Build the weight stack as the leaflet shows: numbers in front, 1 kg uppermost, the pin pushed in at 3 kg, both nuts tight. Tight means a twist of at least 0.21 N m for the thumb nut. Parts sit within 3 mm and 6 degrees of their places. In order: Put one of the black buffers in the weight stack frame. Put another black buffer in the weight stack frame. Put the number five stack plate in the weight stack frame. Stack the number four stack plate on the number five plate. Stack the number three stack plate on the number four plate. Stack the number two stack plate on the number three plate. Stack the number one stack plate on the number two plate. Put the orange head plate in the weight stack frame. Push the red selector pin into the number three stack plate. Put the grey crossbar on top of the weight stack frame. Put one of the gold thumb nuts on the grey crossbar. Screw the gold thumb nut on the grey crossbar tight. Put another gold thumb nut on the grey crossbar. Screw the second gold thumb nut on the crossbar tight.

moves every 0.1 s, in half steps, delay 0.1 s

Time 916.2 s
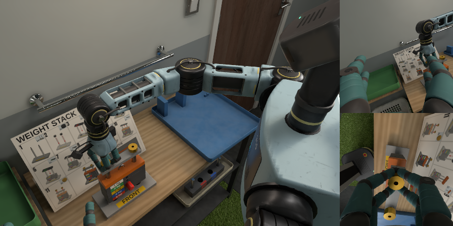C541 R455663374500600500429500571004t519490630i519510631m481509630r481490630e520607415 L452613301449507586583532547112t519566631i519434631m481434631r481566631e529667267

R504496500500638500500
R504496500500638500500
R504496500500638502500
R504496500500638502500
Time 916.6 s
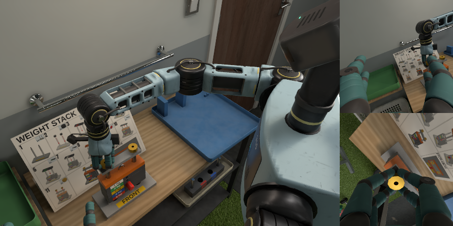C541 R455663374501600500503500600004t519490630i519510631m481509630r481491630e520607415 L452613301449507586583532547112t519566631i519434631m481434631r481566631e529667267

R504496500500638500500
R502496502500638500500e500512494
R502496502500640500500
R502496502500640500500
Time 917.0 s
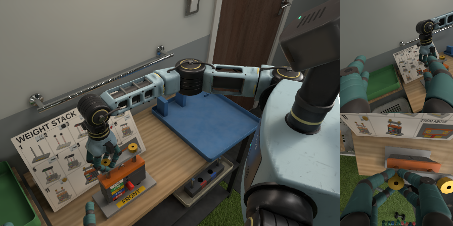C541 R455663374500600500575500567004t519490630i519510631m481509630r481491630e520608415 L452613301449507586583532547112t519566631i519434631m481434631r481566631e529667267

R502498502500638500500
R502496502500638500500
R502496502500638500500
R502496502500638500500
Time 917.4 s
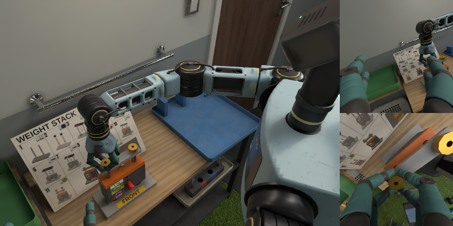C541 R455663374500600500600500491004t519490630i519510631m481509630r481491630e520609415 L452613301449507586582532547112t519566631i519434631m481434631r481566631e529667267

R502496502500638500500
R504496502500638500500
R504498502500640500500
R504498502500640500500
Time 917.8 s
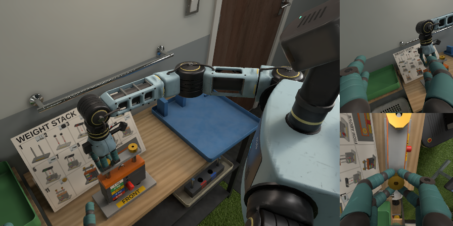C541 R455663374500600500562500421004t519490630i519510631m481509630r481491630e520609415 L452613301449507586583532547112t519566631i519434631m481434631r481566631e529667267

R504496502500638500500
R504496502500636500500
R504496502500626500500
R504496502500610500500
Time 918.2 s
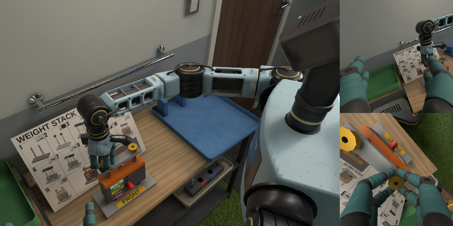C541 R455663374501600500485500401004t519490630i519510631m481509630r481491630e520610415 L452613301449507586583532547112t519566631i519434631m481434631r481566631e529667267

R504496502500574502500
R504496502500538502500
hold
Rt499506498i501487494m501489495r501510496
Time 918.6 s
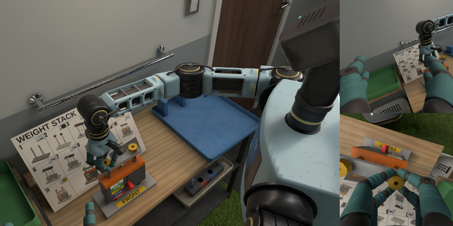C541 R455663374500600500446500416004t519490630i519510631m481509630r481491630e520610415 L452613301449507586583532547112t519566631i519434631m481434631r481566631e529667267

Ri501487494m501489495r501510496
Ri501487494m501489495r501510496
R504498502500500500500t500504499i500493498m500494498r500506498
Rt500501500i500499500m500499500r500501500
Rt500498500i500502500m500502500r500498500
R504498502t500496499i500504499m500504499r500496499
Rt500493500i500508499m500507500r500492500
Rt500491500i500509499m500508500r500491500
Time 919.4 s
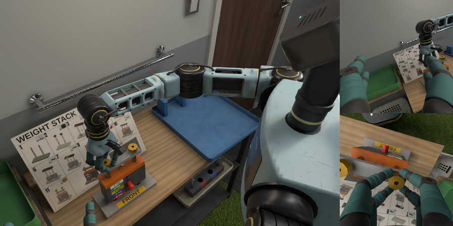C541 R455663374500600500446500416011t519486630i519513631m481513630r481487630e520610415 L452613301449507586583532547112t519566631i519434631m481434631r481566631e529667267

Rt500495501m500507501r500492501
Ri500502500m500503500r500497500
R502498502500482500500
R502498502500448500500r500501500
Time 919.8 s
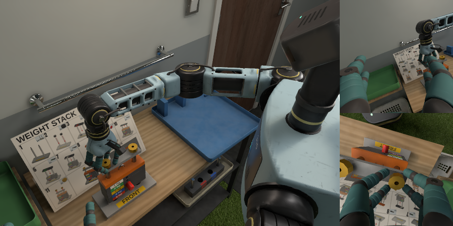C541 R455663374500600500446500416025t519480631i519521631m481520631r481480631e520610415 L452613301449507586583532547112t519566631i519434631m481434631r481566631e529667267

R504498502500412500500t499501500
R504500502500384500500
R504500500500370500500
R502498500500362500500
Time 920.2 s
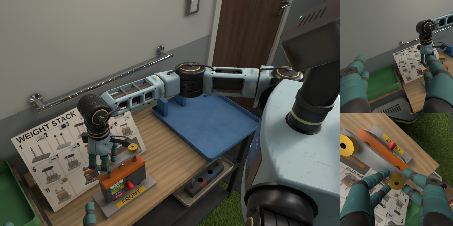C541 R455663374500600500495500400023t518481631i519520631m481520631r481481631e520610415 L452613301449507586583532547112t519566631i519434631m481434631r481566631e529667267

R502498500500360500500
R502498502500360500500
R504498502500360500500
R504498502500360500500
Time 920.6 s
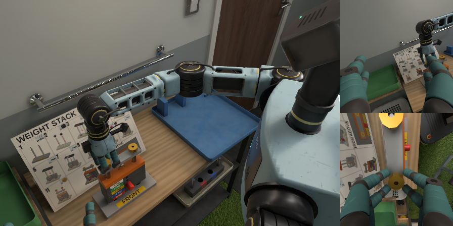C541 R455663374500600500570500429023t518481631i519520631m481520631r481481631e520609415 L452613301449507586583532547112t519566631i519434631m481434631r481566631e529667267

R504498502500360500500
R502498502500360500500
R502498500500358500500
R502500500500358500500
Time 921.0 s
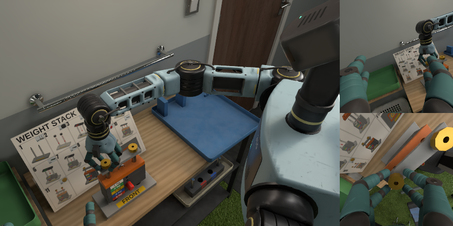C541 R455663374501600500600499503023t518481631i519520631m481520631r481481631e520608415 L452613301449507586583532547112t519566631i519434631m481434631r481566631e529667267

R504500502500360500500
R504500502500360500500
R504498502498360500500
R502498502498360500500
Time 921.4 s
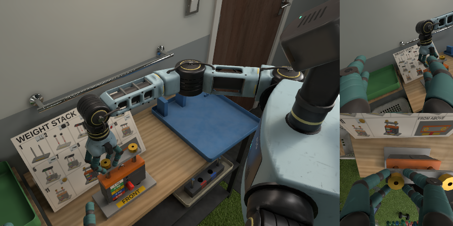C541 R455663374501600501565499576023t518481631i519520631m481520631r481481631e520608415 L452613301449507586583532547112t519566631i519434631m481434631r481566631e529667267

R502498502498360500500
R502498502500360502500
R502498502500360502500
R504498502500360500500
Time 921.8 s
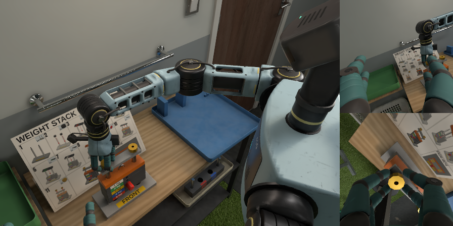C541 R455663374500600500487500599023t518481631i519520631m481520631r481481631e520607415 L452613301449507586583532547112t519566631i519434631m481434631r481566631e529667267

R504498502500360500500
R504498500500360500500
R502498502500360500500
R502500502500360500500
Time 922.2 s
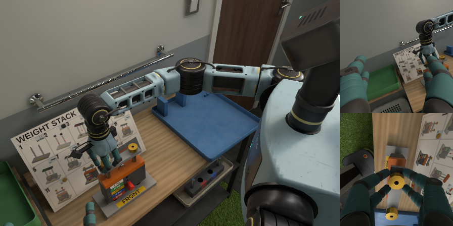C541 R455663374500600500418500558023t518481631i519520631m481520631r481481631e520607415 L452613301449507586583532547112t519566631i519434631m481434631r481566631e529667267

R502500502500366500500
R504500500500376500500
R504498500500404500500
R504498500500444500500
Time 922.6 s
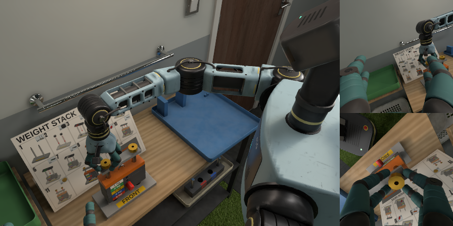C541 R455663374500600500401500484023t518481631i519520631m481520631r481481631e520607415 L452613301449507586583532547112t519566631i519434631m481434631r481566631e529667267

R502498502
hold
hold
hold
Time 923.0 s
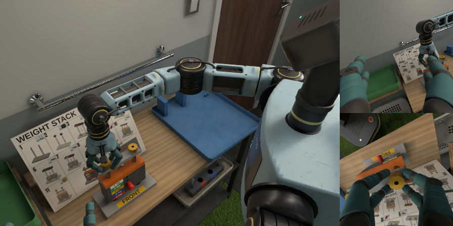C541 R455663374500600500405500468023t518481631i519520631m481520631r481481631e520607415 L452613301449507586583532547112t519566631i519434631m481434631r481566631e529667267

R504498500500504500500t500505500i500496500m500496500r500505500
R504498500500506500500
R504498502500508500500t500505500i500496500m500496500r500505500
R502500502500510500500t500505500i500496500m500496500r500505500
R502500502500510500500t500505500i500496500m500496500r500505500
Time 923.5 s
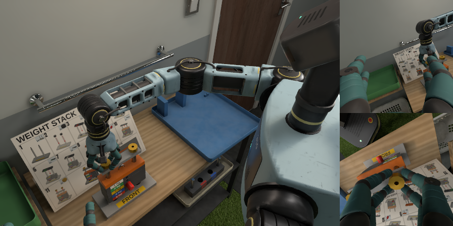C541 R455663374500600500404500471015t518486631i519517631m481516631r481485631e520607415 L452613301449507586583532547112t519566631i519434631m481434631r481566631e529667267

R502500502500516500500t501500500i500496500m500496500r500505500
R502498502500542500500t500499500i500496500m500501500r500499500
R502498500500576500500t500504499i500497499m500496499r500504499
R502498500500610500500t500510496i500491496m500489495r500511495
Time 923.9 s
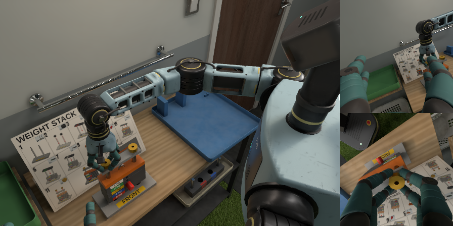C541 R455663374500600500402500481011t519486631i519513631m481514631r481488631e520607415 L452613301449507586583532547112t519566631i519434631m481434631r481566631e529667267

R502498502500632500500t500514494i500484492m500482492r500518491
R502498502500642502500i500484492m500482492r500519491
R502498502500646502500r500517491
R502498502500646502500m500485493
